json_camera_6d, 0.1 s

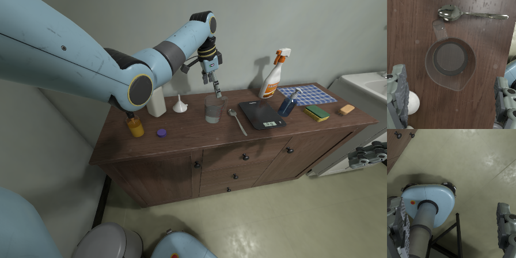R 449 110 320, -3 71 70, 82 42 -39, 104. L 86 -170 586, 26 62 74, 25 70 -67, 102. Camera 1283, 0 -69 -73
{"right": {"position": [0.449, 0.110, 0.320], "rotation": [0.575, -0.561, 0.595, 0.818, 0.419, -0.394], "gripper": 0.104}, "left": {"position": [0.086, -0.170, 0.586], "rotation": [0.933, -0.359, -0.024, 0.252, 0.701, -0.667], "gripper": 0.102}}

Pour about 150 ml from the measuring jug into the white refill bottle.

{"right": {"position": [0.449, 0.110, 0.320], "rotation": [0.575, -0.562, 0.595, 0.818, 0.419, -0.394], "gripper": 0.104}, "left": {"position": [0.088, -0.161, 0.595], "rotation": [0.935, -0.354, -0.021, 0.249, 0.698, -0.672], "gripper": 0.104}}
